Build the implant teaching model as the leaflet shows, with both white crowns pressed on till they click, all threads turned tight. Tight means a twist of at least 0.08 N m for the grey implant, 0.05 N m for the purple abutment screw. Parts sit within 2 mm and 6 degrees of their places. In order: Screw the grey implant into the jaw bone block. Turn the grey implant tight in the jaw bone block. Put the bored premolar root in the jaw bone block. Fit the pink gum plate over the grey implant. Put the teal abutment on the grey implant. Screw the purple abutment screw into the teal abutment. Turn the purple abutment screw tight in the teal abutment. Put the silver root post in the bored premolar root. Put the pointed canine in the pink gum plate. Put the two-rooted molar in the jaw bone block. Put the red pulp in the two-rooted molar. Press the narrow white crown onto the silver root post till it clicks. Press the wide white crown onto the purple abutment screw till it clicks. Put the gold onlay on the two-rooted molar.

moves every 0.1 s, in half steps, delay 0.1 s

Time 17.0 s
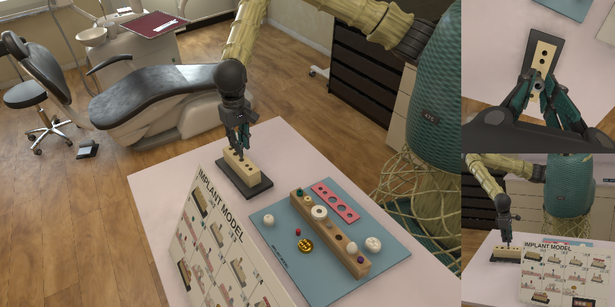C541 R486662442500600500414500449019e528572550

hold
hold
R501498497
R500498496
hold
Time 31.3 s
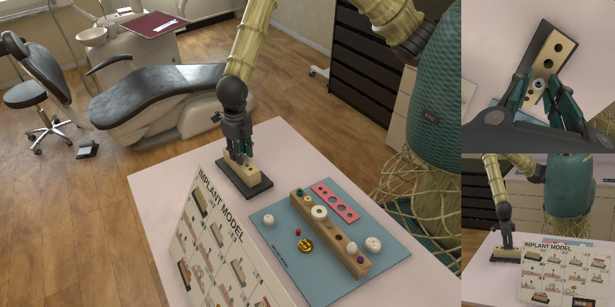C541 R486673442500600500556500583032e539548526

R502500499499396498500
R500500500499396498500e474546546
R499500498498396501500
R500500500498394501500e479544539
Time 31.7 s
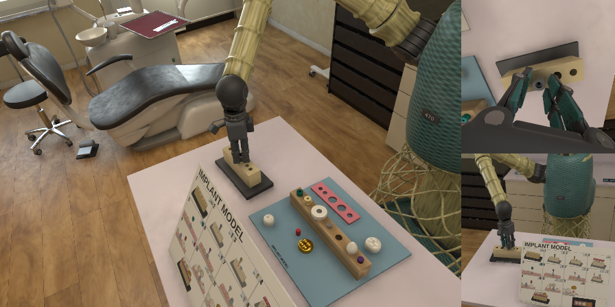C541 R486673442500600500480500598032e533558536

R502500499500394500500
R500500500499396498500e481542529
R501500497499396498500e481544529
R500500500500396500500
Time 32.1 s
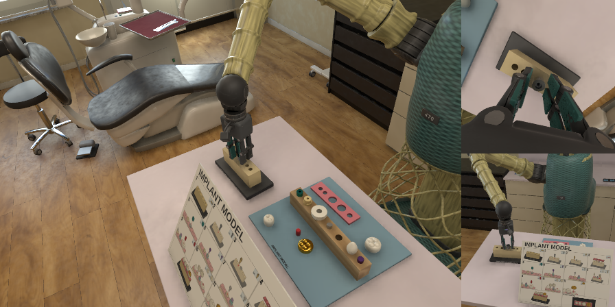C541 R486673442500600500415500553032e529567543

R500500500500396500500e487536522
R502498499500396500500
R500500500500396500500e487534520
R502500499500394500500
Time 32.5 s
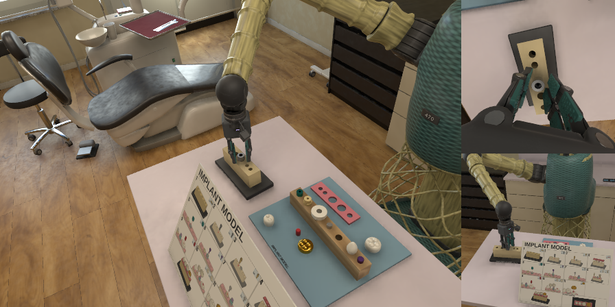C541 R486673442500600500403500476032e526575548

R500500500499394498500e490532516
R500500500499396498500
R499500498500396500500e491530513
R502500499500398500500
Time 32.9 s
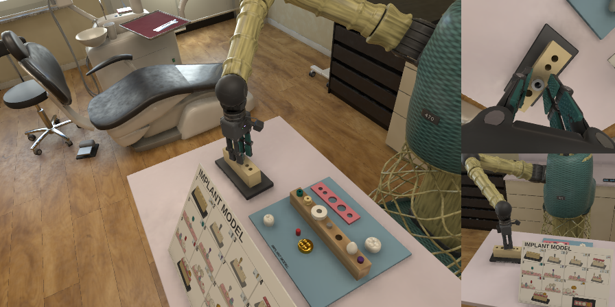C541 R486673442500600500451500413032e524581550

R502500499500400500500e493526512
R502500499500400500500
R500500500499400498500e494524510
R499500498499400498500
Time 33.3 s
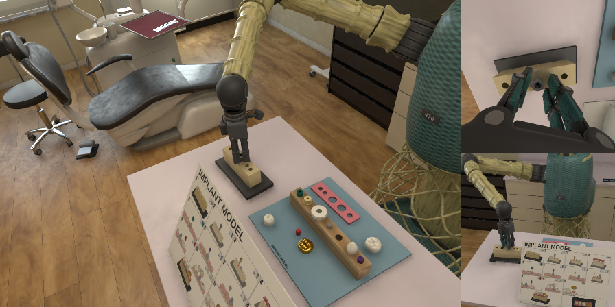C541 R486673442500600500526500404032e522587553

R500500500500402500500e495522509
R502498499500432500500
R502500499500472500500
hold
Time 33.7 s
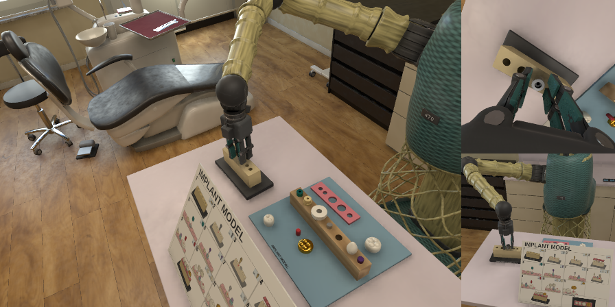C541 R486673442500600500576500435032e522590554

hold
R500498500500500500482
hold
hold
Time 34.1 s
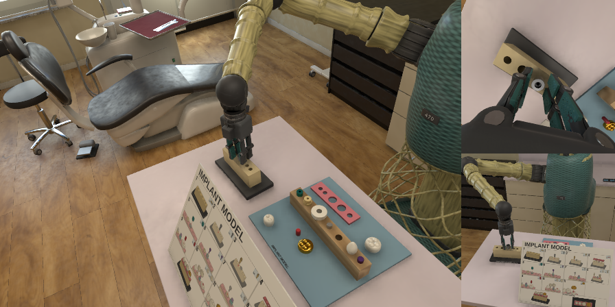C541 R486673442500600500576500436022e522590554

hold
R499500498500502500500
R499500498500532500500
R499500498501572502490e503488496
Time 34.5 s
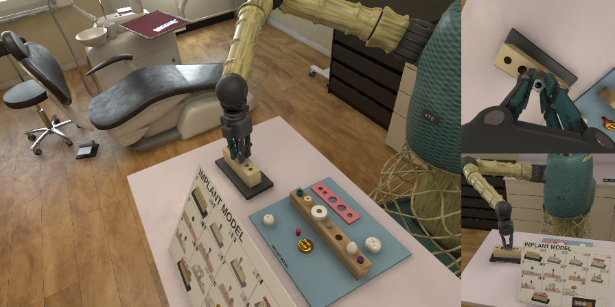C541 R486673442501600500574500433020e522589553

R501500497501594502500
R501500497500600500500e505480493
R501500497500602500500
R501500497501600502500e507476492
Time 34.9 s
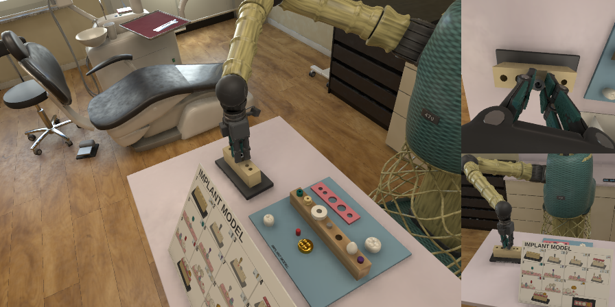C541 R486673442501600500512500401019e523585552

R501500497501600502500
R501500497500602500500e506476490
R501500497500604500500
R501500497501606502500e509472487
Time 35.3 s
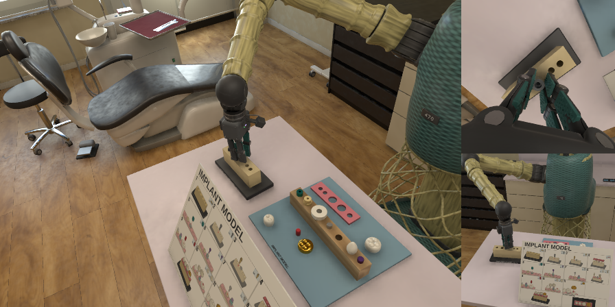C541 R486674442500600500439500421019e525579550

R501500497501606502500
R501500497500604500500e510470484
R501500497500604500500
R501500497501604502500e512466479
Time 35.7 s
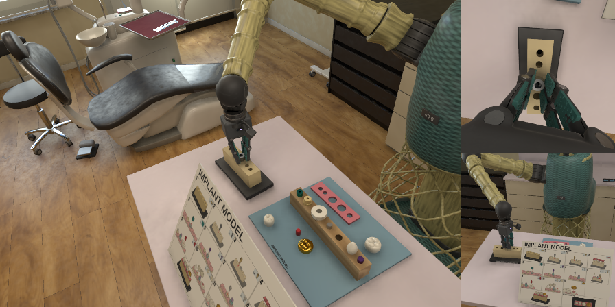C541 R486674442500600500401500490019e527572546

R501502497501606502500
R501502497500606500500e514464475
R501502497502604499500
R501502497502604499500e516462470
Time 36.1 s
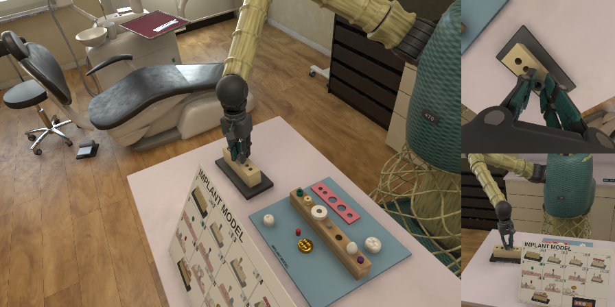C541 R486674442500600500424500565019e530564541

R501502497501604502500e516462470
R501502497501604502500
R501502497502606499500e522456458
R503502496502606499500
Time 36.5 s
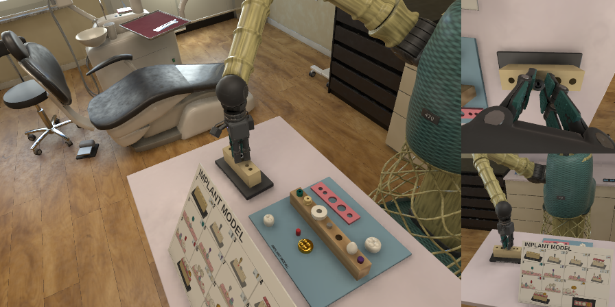C541 R486674442500600500494500600019e535555533

R503502496503604501500e525458452
R503502496503604501500
R503502496500604500500e530458443
R503502496500604500500e531460440
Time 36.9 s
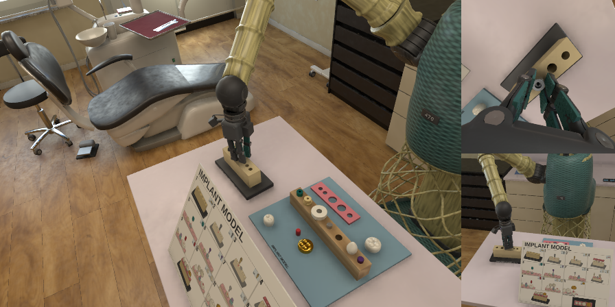C541 R485674442500600500568500573019e541545522

R504502498502606499500e532460435
R504502498503606501500e534462429
R503502496503604501500
R503502496502604499500e535472422
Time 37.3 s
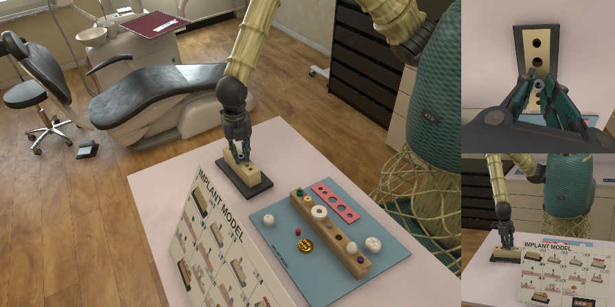C541 R485674442500600500600500501019e548537507

R503502496502584499500
R504502498502542499500
hold
R504502498
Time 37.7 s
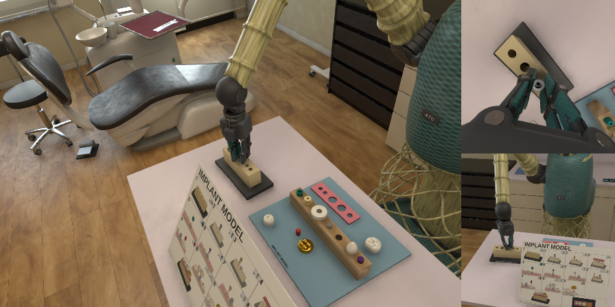C541 R485674442500600500589500454019e552534499

hold
hold
R504500498
R504500498500498500513e505496488
Re507496488
